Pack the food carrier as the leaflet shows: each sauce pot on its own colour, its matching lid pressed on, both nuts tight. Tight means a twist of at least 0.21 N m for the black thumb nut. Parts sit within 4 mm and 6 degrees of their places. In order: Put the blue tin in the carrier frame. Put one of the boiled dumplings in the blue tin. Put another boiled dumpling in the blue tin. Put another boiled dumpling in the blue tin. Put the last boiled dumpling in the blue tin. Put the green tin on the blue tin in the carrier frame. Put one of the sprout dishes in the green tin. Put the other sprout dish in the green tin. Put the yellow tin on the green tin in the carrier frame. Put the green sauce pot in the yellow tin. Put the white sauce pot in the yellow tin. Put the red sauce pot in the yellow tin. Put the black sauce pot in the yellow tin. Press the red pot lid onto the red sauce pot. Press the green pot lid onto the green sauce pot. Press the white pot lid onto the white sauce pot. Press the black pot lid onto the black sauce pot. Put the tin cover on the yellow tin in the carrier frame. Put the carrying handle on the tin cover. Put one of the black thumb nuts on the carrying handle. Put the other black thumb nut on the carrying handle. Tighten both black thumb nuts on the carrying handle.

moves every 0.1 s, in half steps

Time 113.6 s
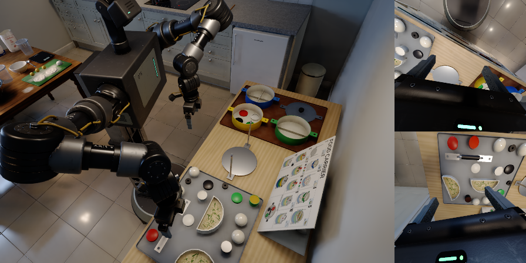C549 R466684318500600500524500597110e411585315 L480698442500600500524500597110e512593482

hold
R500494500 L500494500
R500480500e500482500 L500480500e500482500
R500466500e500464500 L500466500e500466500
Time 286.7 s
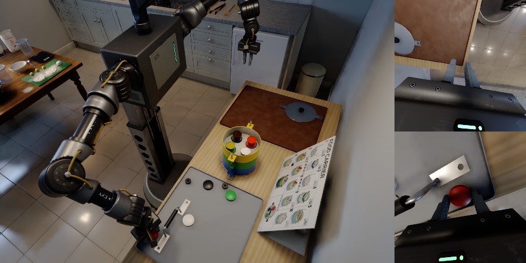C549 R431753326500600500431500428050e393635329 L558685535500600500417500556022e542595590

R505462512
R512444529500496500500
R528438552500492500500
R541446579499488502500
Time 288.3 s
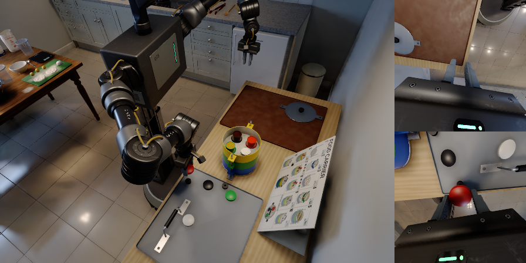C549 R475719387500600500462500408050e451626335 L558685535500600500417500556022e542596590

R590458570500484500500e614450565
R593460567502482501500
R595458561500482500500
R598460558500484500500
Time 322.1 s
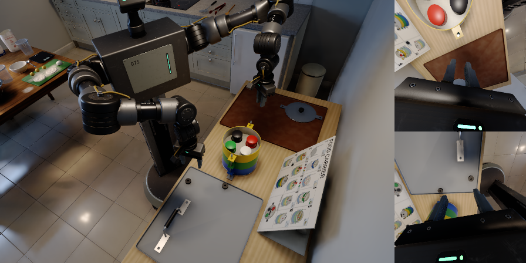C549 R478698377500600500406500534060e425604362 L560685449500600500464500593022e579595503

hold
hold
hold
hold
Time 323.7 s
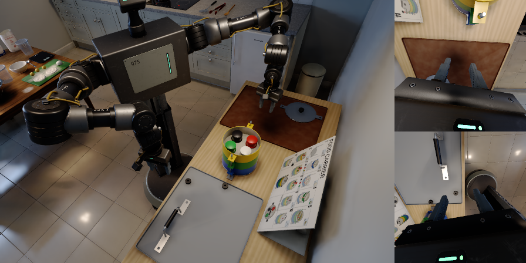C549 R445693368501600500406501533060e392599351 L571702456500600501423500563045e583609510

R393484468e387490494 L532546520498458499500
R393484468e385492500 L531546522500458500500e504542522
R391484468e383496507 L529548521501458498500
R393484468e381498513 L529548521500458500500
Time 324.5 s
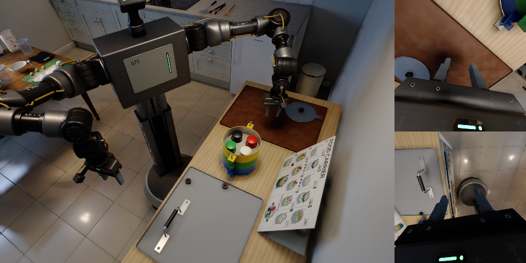C549 R403687355501600500406501533060e345598356 L584721464500600500401500510045e584622517

R423490477 L532546520498458499500
R442492483 L531544522500458500500
R465494490 L532538520500458500500
R481498492 L530536519500460500500
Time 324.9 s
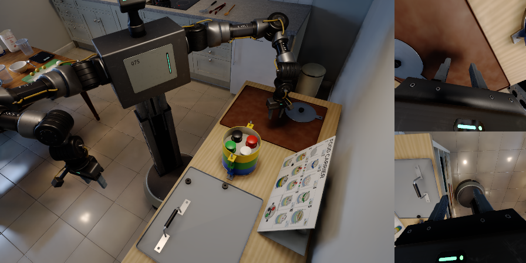C549 R390685352501600500406501533060e333599361 L590729468500600500402500481045e583628519

R493498496 L532532518500458500500
R496498499 L532526520501458498500
L532522520499458498500
L529520521498460499500
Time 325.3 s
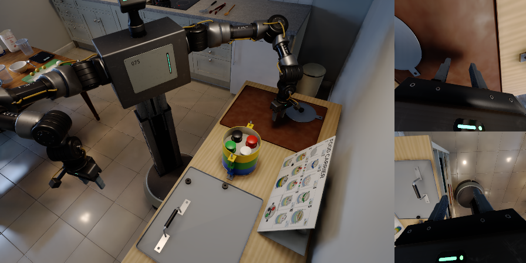C549 R389685351500600500406500533060e332599361 L596735472500600500411500454045e583630520

L530516519500460500500
L530512519500458500500
L530508517500458500500
L532506520500458500500
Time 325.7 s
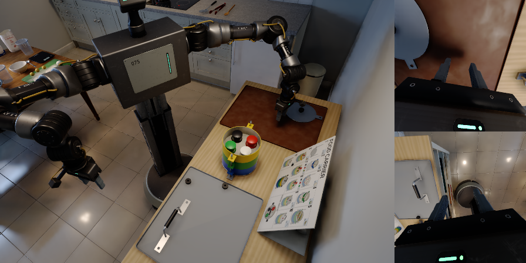C549 R389685351500600500406500533060e332599361 L602738476500600500428500431045e583632522

L532504520501458498500
L532502520501458498500
L530500519500458500500
L530500519500458500500
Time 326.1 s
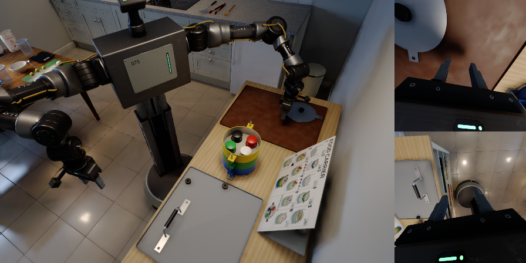C549 R389685351500600500406500533060e332599361 L608738480500600500451500413045e583633522

L530500519500460500500
L531500522500460500500
L531500522500458500500
L530500519501458498500
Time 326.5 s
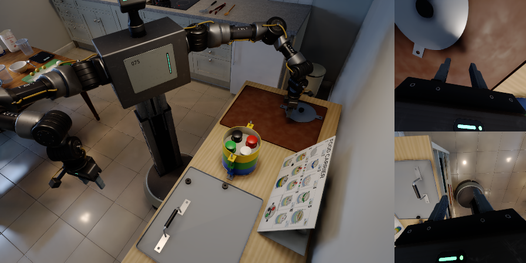C549 R389685351500600500406500533060e332599361 L614738483500600500474500403045e583633523

L530498517501458498500e502498494
L530500519500458500500
L532498520500458500500
L529500521500460500500
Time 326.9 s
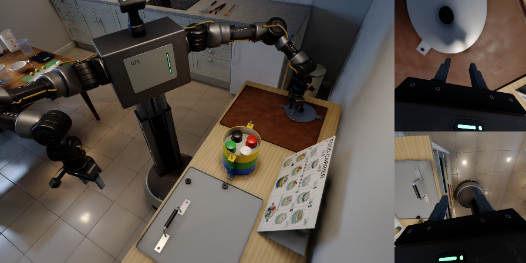C549 R389685351500600500406500533060e332599361 L621738488500600500507500400045e583634522

L530500519500460500500
L530500519500458500500
L530500519500458500500
L532500520501458498500
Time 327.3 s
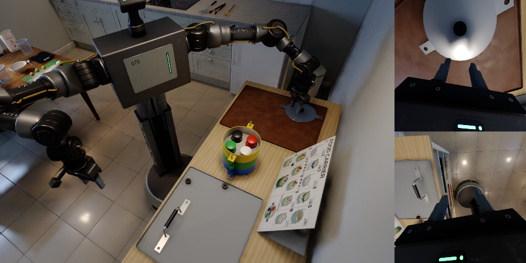C549 R389685351500600500406500533060e332599361 L627738492500600500535500406045e583635520

L532500520501458498500
L532498520500458500500
L530500519500460500500
L530500519500460500500
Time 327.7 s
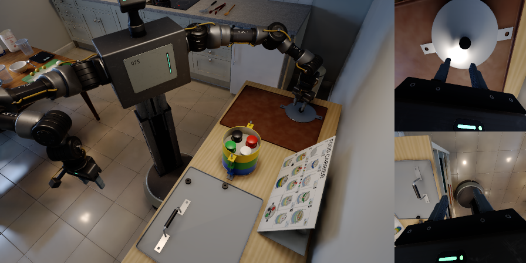C549 R389685351500600500406500533060e332599361 L633738496500600499561500420045e583638517

L530500519502458501500
L530500519502458501500
L528504517501462498500
L525510516501468498500
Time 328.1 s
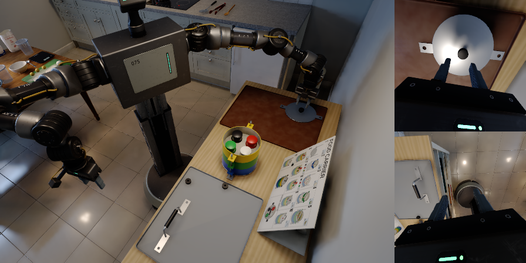C549 R389685351500600500406500533060e332599361 L639739499500600500580500440045e583642510

L516514509500480500500
L507516504e496518478
Le499506496
R500500500
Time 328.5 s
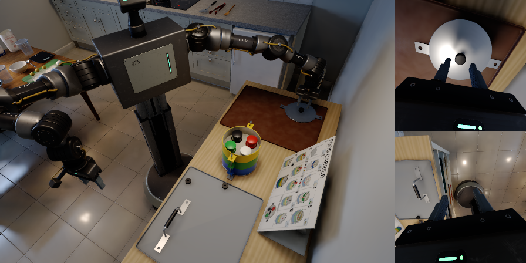C549 R389685351500600500406500533060e332599361 L641741500500600500585500448045e582646505

hold
hold
L500512500
L500526500
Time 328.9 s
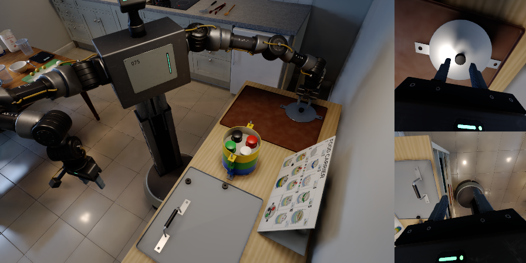C549 R389685351500600500406500533060e332599361 L641742501500600500585500448045e582647505

L500542500
L501546498
L500538500
L500524500
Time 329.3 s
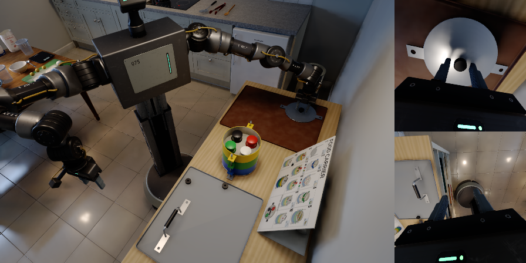C549 R389685351500600500406500533060e332599361 L641750500500600500585500448045e579656499

hold
hold
L500500500
hold
hold
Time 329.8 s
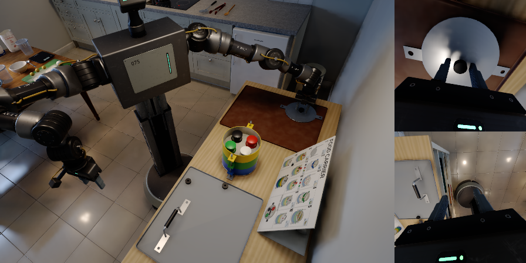C549 R389685351500600500406500533060e332599361 L641751501500600500585500448045e579657499

L500500500500500500460
L500500500500500500460
L500500500500500500460
L500500500500500500461
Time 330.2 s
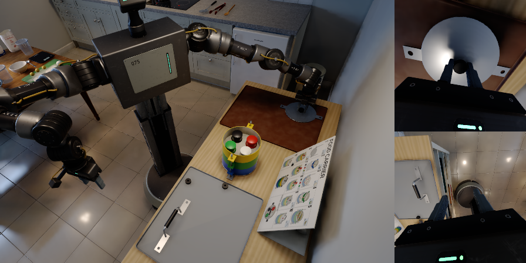C549 R389685351500600500406500533060e332599361 L641751500500600500585500448029e579658499

hold
hold
L500494500
L500482500
L496464493500502500500
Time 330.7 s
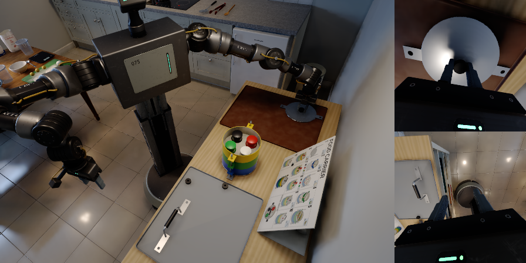C549 R389685351500600500406500533060e332599361 L641750500500600500585500448029e579656499

L486442477500508500500
L472430452500516500500
L461432426500526500500
L452442409500532500500
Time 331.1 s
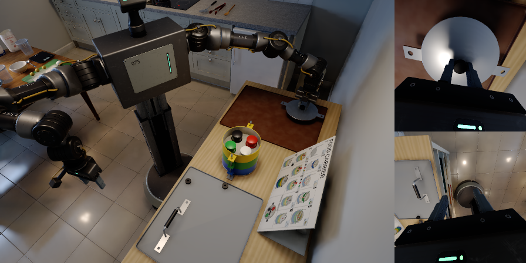C549 R389685351500600500406500533060e332599361 L637739492500600500580500440029e583642509

L448450399500534500500
L445454403499532502500
L443454404499534502500
L439452409499534502500
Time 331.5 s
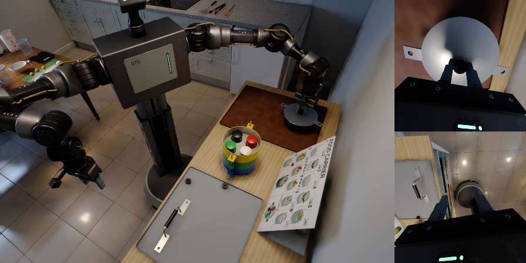C549 R389685351500600500406500533060e332599361 L627731475500600500566500425029e584635509

L435450410500536500500
L431452415500536500500e501470475
L429452416500536500500e501466469
L426450420499536502500e503458463
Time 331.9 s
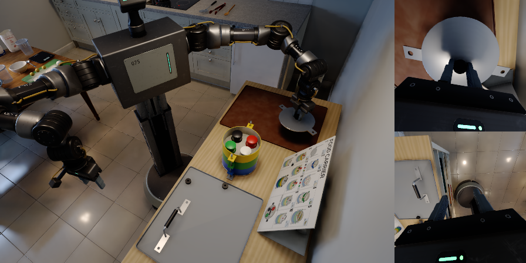C549 R389685351500600500406500533060e332599361 L613720456501600500543500410029e584630505

L421450422499536502500e499454460
L417450430499534502500e497448460
L413450435500536500500e495452459
L410450438500536500500e491450452
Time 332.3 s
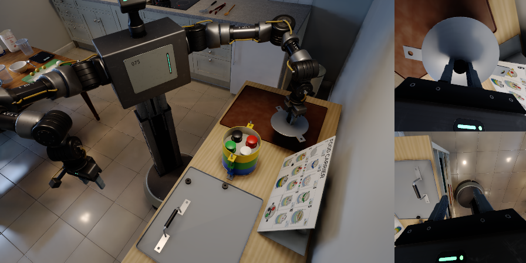C549 R389685351500600500406500533060e332599361 L597710441501600500519500402029e584620497

L406450443499536502500e490454455
L406450445499536502500e487450452
L403452448499536502500e483452445
L400458450500536500500e480458440
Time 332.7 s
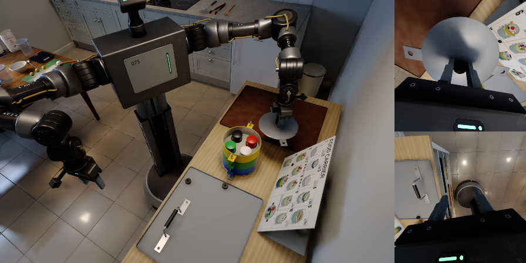C549 R389685351500600500406500533060e332599361 L578701430501600500494500400029e581610487

L397462455502536501500e478466439
L393472458500536500500e476472439
L388480463499536502500
L388490469499536502500
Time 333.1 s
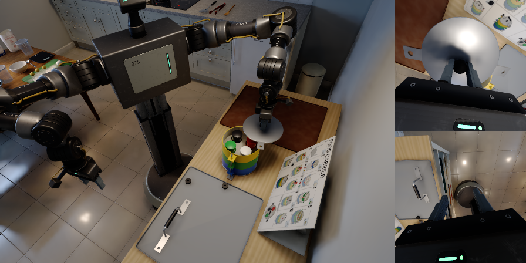C549 R389685351500600500406500533060e332599361 L557695421501600500469500405029e577605475

L391496474501534502500
L408504479500528500500
L432512482500520500500
L459518490499514502500
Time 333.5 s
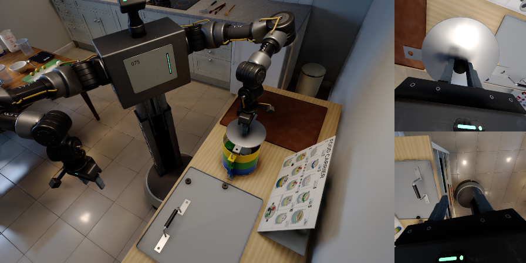C549 R389685351500600500406500533060e332599361 L540695417501600500452500412029e571604462

L482518497
L496512501
hold
hold
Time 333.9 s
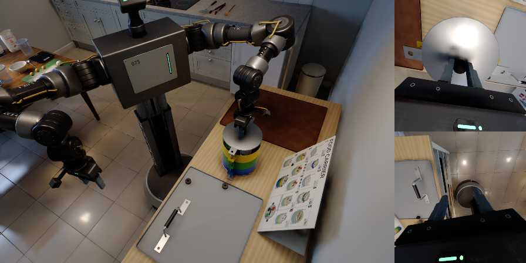C549 R389685351500600500406500533060e332599361 L536699416500600500449500414029e571606460

L500498500
hold
L500500500
L500508500
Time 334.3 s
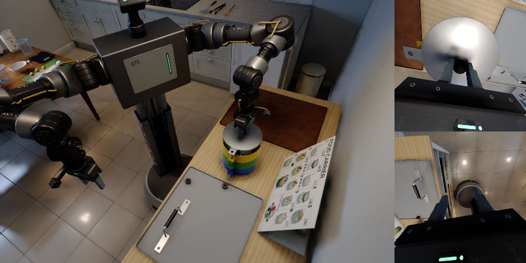C549 R389685351500600500406500533060e332599361 L536699416500600500449500414029e571606460

L500516500
L500524500501500498500
L500528500e498510491
L498530501
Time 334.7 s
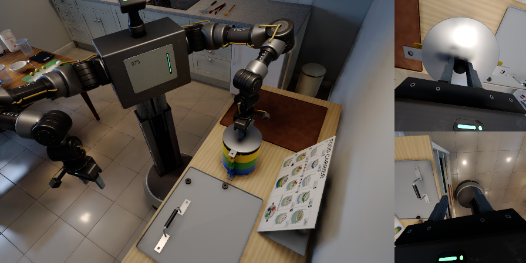C549 R389685351500600500406500533060e332599361 L536703416500600500449500414029e571609459

L498528501
L500522500
L500516500
L500508500
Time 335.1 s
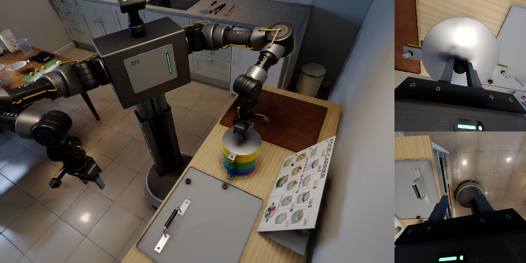C549 R389685351500600500406500533060e332599361 L536708416501600500449500414029e570612458

hold
hold
hold
L499506502500500500516
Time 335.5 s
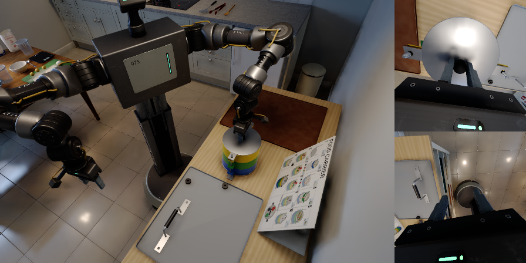C549 R389685351500600500406500533060e332599361 L536708416501600500449500414029e570612458

hold
hold
hold
L500494500
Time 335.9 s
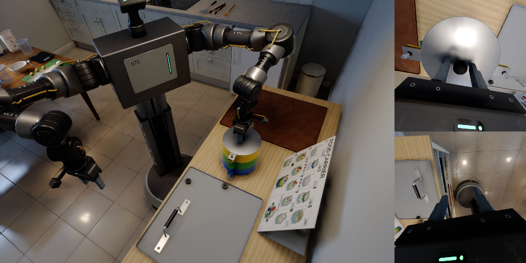C549 R389685351500600500406500533060e332599361 L536709416501600500449500414045e570612457

L500488500
L500474500
L500460500
L500454500
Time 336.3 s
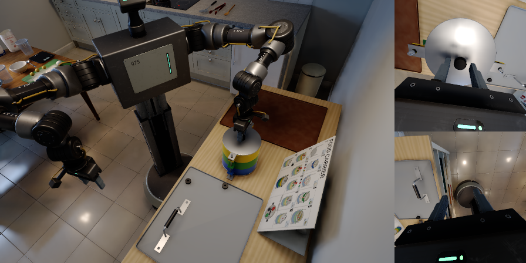C549 R389685351500600500406500533060e332599361 L536703416501600500449500414045e571609458

L500460500
L500470500
L500480500
L500490500
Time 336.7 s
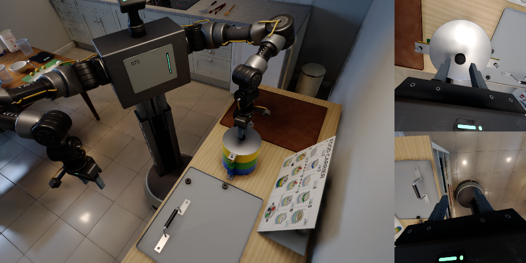C549 R389685351500600500406500533060e332599361 L536697416501600500449500414045e570605460

hold
hold
hold
B500500507
B500500518
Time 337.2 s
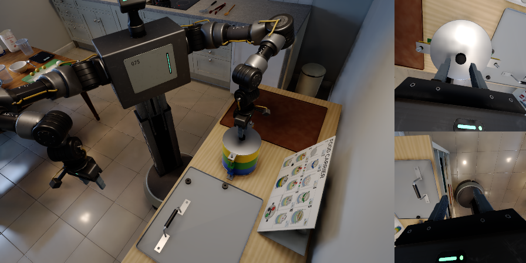C549 R390685351500600500405500533060e332599361 L536697417501600500449500414045e570605460

R502500501 L501500502 B500500533
B500500546
R506498502 L505500504 B500500558
R506498502 L505500504 B500500567
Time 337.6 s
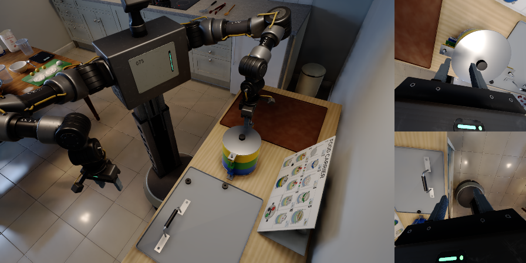C549 R410685347500600500402500519060e348599351 L545697433501600500462500408045e573605478

B500500575
B500500579
L499500502 B500500580
B500500581
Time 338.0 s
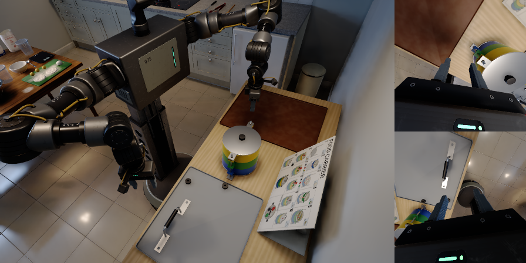C549 R441685348500600500400500497060e380599338 L554697462501600500483500401045e571605511

B500500577
B500500571
B500500563
B500500553
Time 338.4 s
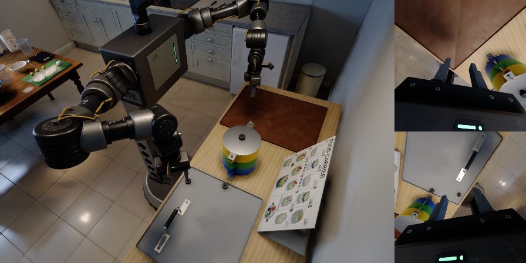C549 R469685354500600500403500477060e412599332 L557697488501600500503500400045e564605540

B500500541
L499498498 B500500527
R496500499 B500500513
L497498495
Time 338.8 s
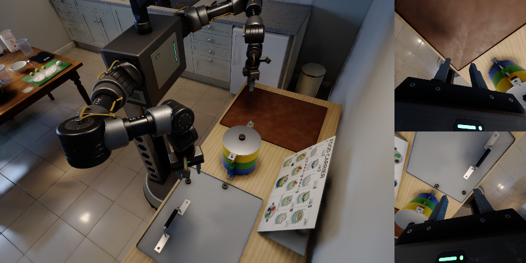C549 R477685357500600500404500471060e425599331 L557697497501600500510500400045e559605552

R497500497 L497500495
hold
hold
L501500502
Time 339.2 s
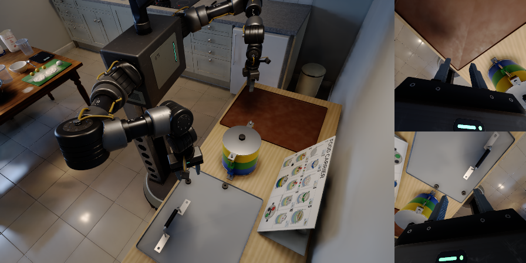C549 R477685357500600500404500471060e425599331 L557697496501600500509500400045e559605552

hold
hold
R498500499
hold
